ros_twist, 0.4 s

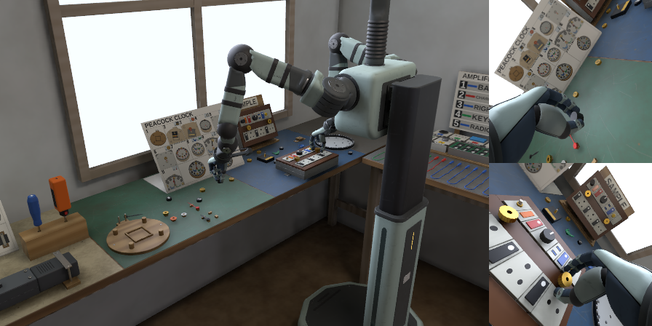R 409 -176 65, 0 0 -100, 100 3 0, 32, tips 13 17 104, 20 62 106, 5 62 105, -9 34 55. L 410 398 110, 0 0 -100, -98 19 0, 11, tips 13 -27 104, 20 -50 105, 6 -52 105, -8 -36 47. Base. Camera -725 1293 800, 68 -61 -40, -67 -74 -2

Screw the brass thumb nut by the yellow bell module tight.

right_twist: {linear: {x: 0.004, y: -0.001, z: 0.002}, angular: {x: -0.01, y: -0.02, z: 1.22}}
right_gripper: {position: 0.032}
right_thumb: {thumb_x: 0.000, thumb_y: 0.000, thumb_z: 0.000}
right_index: {index_x: 0.000, index_y: 0.000, index_z: 0.000}
right_middle: {middle_x: 0.000, middle_y: 0.000, middle_z: 0.000}
right_ring: {ring_x: 0.000, ring_y: 0.000, ring_z: 0.000}
left_twist: {linear: {x: 0.000, y: 0.000, z: 0.000}, angular: {x: 0.00, y: 0.00, z: 0.00}}
left_gripper: {position: 0.000}
left_thumb: {thumb_x: 0.000, thumb_y: 0.000, thumb_z: 0.000}
left_index: {index_x: 0.000, index_y: 0.000, index_z: 0.000}
left_middle: {middle_x: 0.000, middle_y: 0.000, middle_z: 0.000}
left_ring: {ring_x: 0.000, ring_y: 0.000, ring_z: 0.000}
cmd_vel: {linear: {x: 0.000, y: 0.000}, angular: {z: 0.000}}
